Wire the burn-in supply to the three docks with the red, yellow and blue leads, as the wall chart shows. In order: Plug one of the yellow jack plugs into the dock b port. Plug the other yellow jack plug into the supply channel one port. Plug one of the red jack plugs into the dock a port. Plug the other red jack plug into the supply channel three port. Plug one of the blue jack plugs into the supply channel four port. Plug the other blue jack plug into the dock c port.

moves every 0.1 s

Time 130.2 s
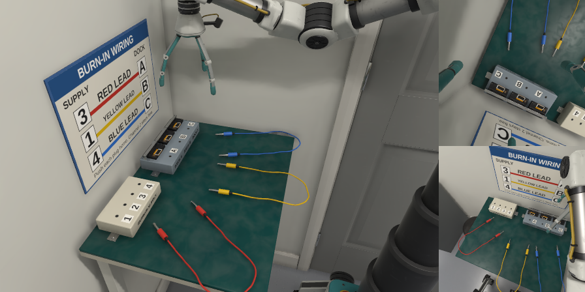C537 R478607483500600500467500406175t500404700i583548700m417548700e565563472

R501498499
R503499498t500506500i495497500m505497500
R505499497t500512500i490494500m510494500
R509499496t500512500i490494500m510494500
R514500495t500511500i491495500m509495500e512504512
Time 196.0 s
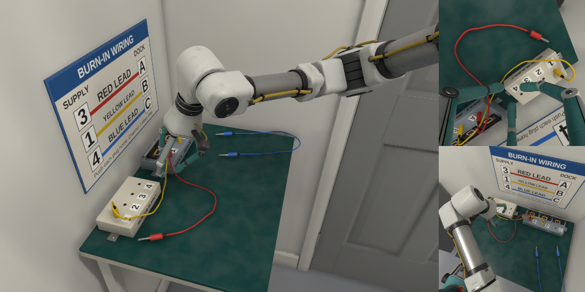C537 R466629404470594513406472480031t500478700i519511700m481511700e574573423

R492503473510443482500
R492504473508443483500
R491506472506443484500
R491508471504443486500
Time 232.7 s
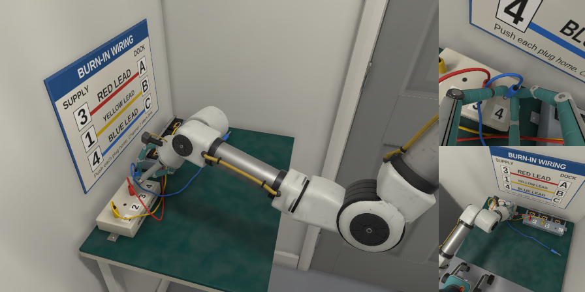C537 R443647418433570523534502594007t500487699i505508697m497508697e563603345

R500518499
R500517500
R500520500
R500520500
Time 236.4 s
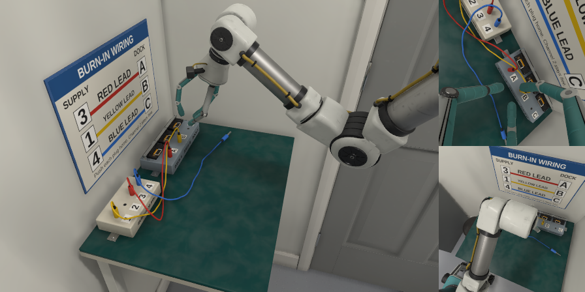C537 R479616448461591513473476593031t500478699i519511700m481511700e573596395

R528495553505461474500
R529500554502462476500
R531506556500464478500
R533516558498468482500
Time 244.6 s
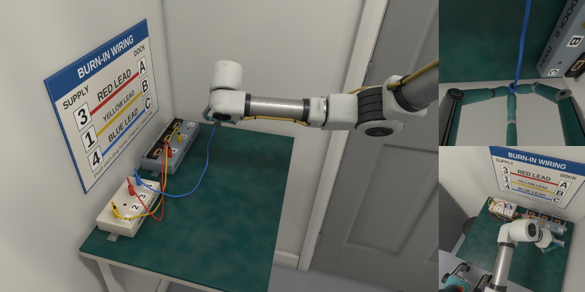C537 R498640484491579561430451553004t500489697i511506699m498501695e590592409

R493479500485529542500i477483488m511494495
R492481501483530541500t500514495i481491491m514493494
R491483501481530539500t500513496
R488485501478530538500t500497504i499504503m496502505
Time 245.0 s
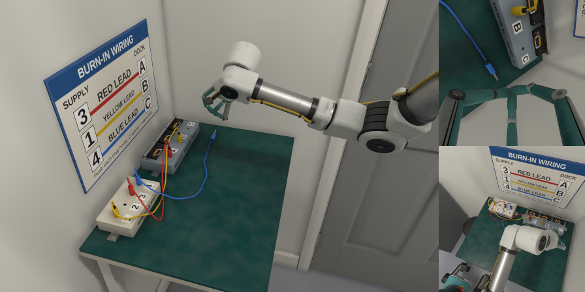C537 R494634484472581552482443580000t500493696i507500697m499501695e590598401

R486487501476529536500t500497504e480508478
R483491502473529535500t500500502i497502502m498501503e474505480
R481495502472529533500t500505500i495499500m502499500e470501482
R484498501478522524500t500506500e474499488
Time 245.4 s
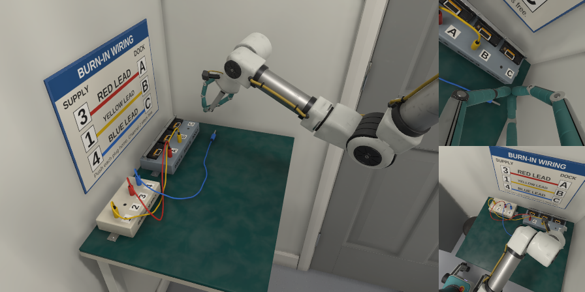C537 R487631484453579539532474591000t500492700i506503700m495503700e582600393

R491499500487512513500t500502499i496498498e485498494
Rt500505498i492495497m508496498
Rt500506498m508495497
Ri492496497
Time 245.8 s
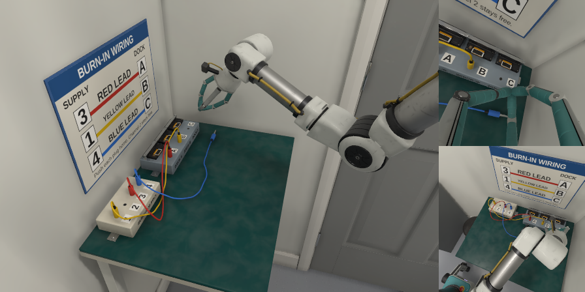C537 R484631484448578535544489589000t500494700i505502700m495503700e579600391

Rt500505498m507496497
R505499500501497498500t500500499i497499498m502499498
R508500502502494495500t500491499i507504499m493504499
R511503504505485488500t500486500i513508500m487508500
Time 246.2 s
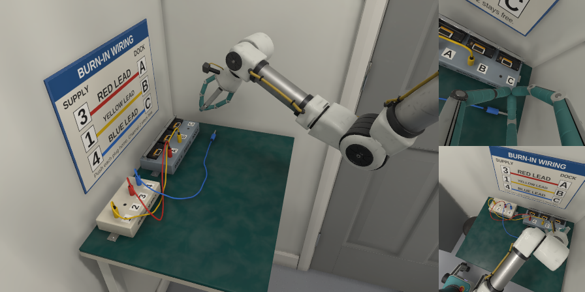C537 R486632485450579534539486591007t500488699i508504699m492505699e580600393

R510506504508476481500t500487500i513508500m487508500
R508509504509466475500
R506510503509459472500t500498500
R504510503508454471500
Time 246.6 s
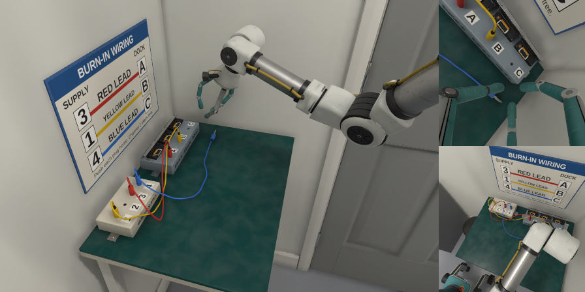C537 R488636486462589526494470595031t500478699i519511699m481511699e582594405

R503511503506451471500
R501511502503449473500
R501511502501449475500
R500512502498448477500
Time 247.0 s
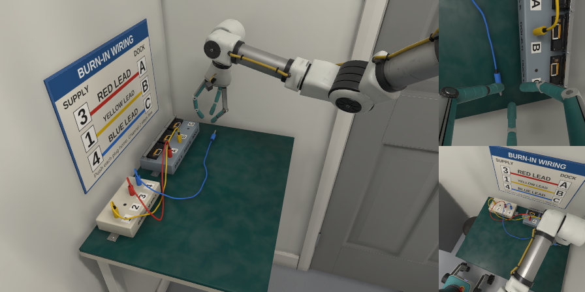C537 R490642486482598512433479571031t500478699i519511699m481511699e576580418

R500513502496449479500
R500514502495455483500
R500515501495464488500
R501514499497477493500
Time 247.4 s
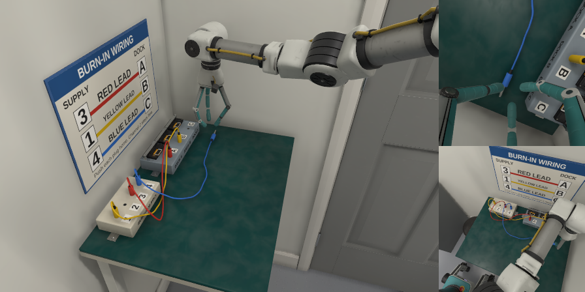C537 R490648487498600501404498530031t500478699i519511699m481511699e560565421

R502512499499488496500
R503507497
hold
hold
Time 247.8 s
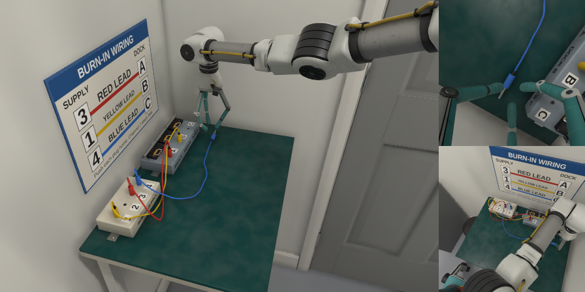C537 R491651487500600500403500523031t500478699i519511699m481511699e553560420

hold
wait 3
Re496498501
Re499503502
R502497497e503510504
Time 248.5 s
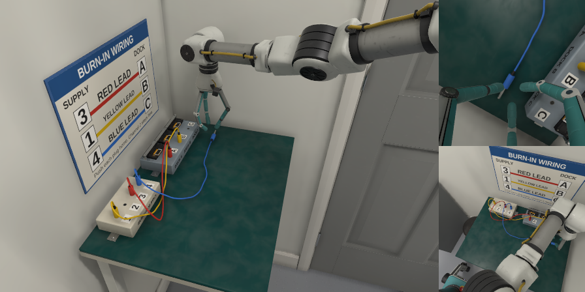C537 R490651487500600500403500523031t500478699i519511699m481511699e553561420

Re505516505
Re506519506
Re505520506
Re504519505
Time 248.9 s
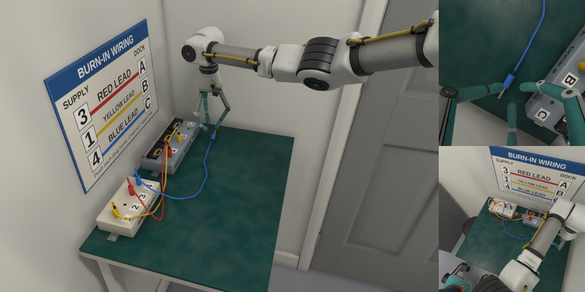C537 R490651487500600501403500523031t500478699i519511699m481511699e557569422

Re502517504
Re500514504
R502498497
R502499497e497505501
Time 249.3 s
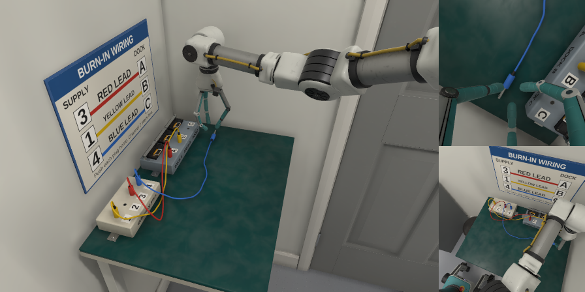C537 R491651487500600501403500523031t500478699i519511699m481511699e559576424

hold
hold
hold
hold
R502503497
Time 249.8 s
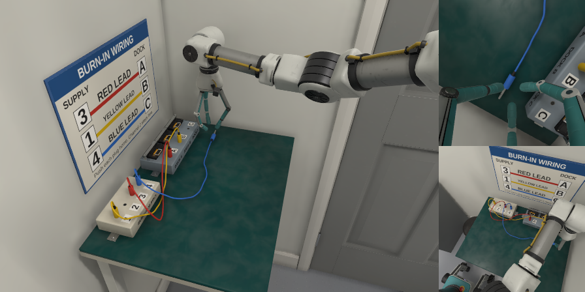C537 R491651486500600500403500523031t500478699i519511699m481511699e560577424

R502508497
R503515497499499501500
R503519497
R502520497
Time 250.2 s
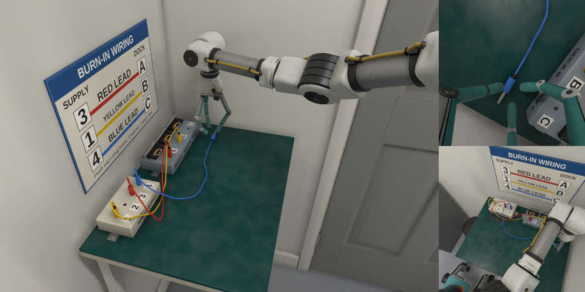C537 R491656486500600499403500523031t500478699i519511699m481511699e559578423

R502519497
R501514497
R502509497t500502500i498499500m502499500
R501503498t500505500i496498500m504498500
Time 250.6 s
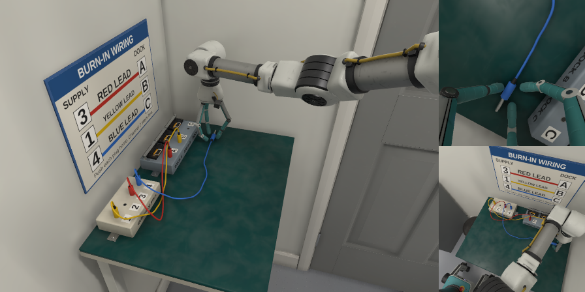C537 R491662486499600499403500522030t500479699i519511699m481511699e557578421

R500500498i496498500
Rt500505500i496498500m504498500
Rt500505500i496497500m504498500
Ri496497500m503498500
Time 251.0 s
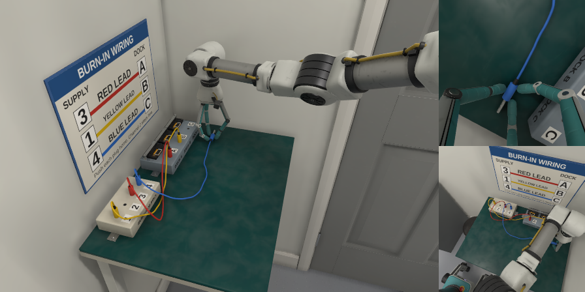C537 R491662486500600499403500522020t500483700i514508699m486509699e556577421

Rt500502500i496497500m504497500
Rt500501499i500500499
Rt500505498i496498498m503498499
Rt500507498i495497498
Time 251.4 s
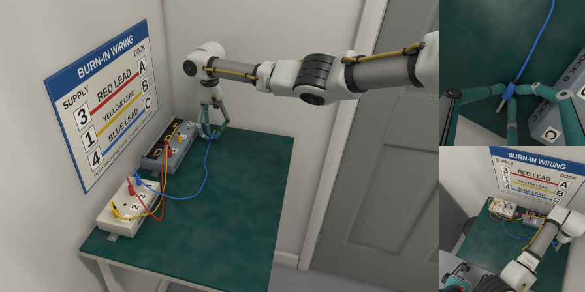C537 R491662486500600499403500522016t500483699i511507699m489507699e556577421

Rm503498499
Ri497497499m504497498
Rm503497499
Rt500507498i495495498m504496498
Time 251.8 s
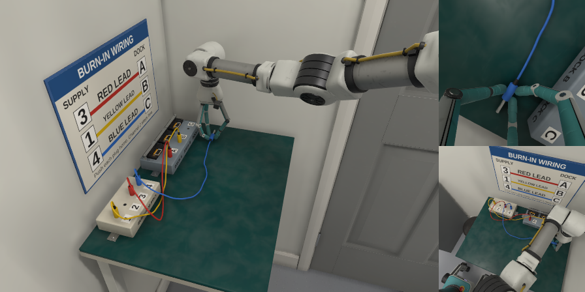C537 R491662486500600499403500522014t500484699i509507699m491507698e556577421

Rt500511497i490492496m508494497
Rt500512496i489492495m509493496
R501498497500498500500t500513496i492492496m507493497
R501498497502496500500m507493497
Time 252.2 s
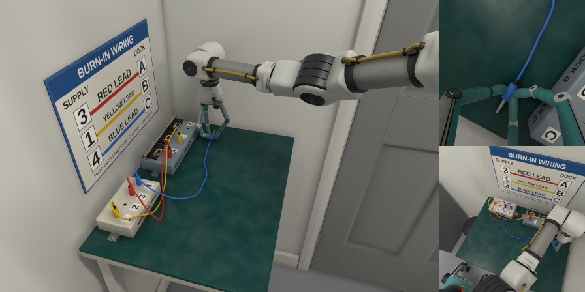C537 R491662486500600499402500522009t500484699i504506697m494506698e556577421

R500498495510496498500e512520494
R501499493520498496500e523536488
R501499490528500494500
R501500489532501494500
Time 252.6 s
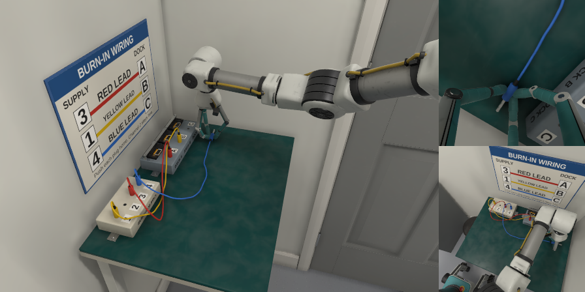C537 R491662486504598518402500519009t500485699i504506697m494506698e563587418

R500501490533500494500
R499502490533500494500
R499503491532500494500
R499503491531500494500
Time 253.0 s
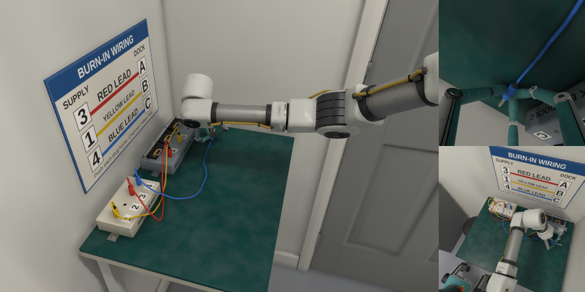C537 R491662485510584553402500519008t500485699i504507697m494506698e568596413

R499499493523500496500
R499494495
R501488498505500499500
R501484499
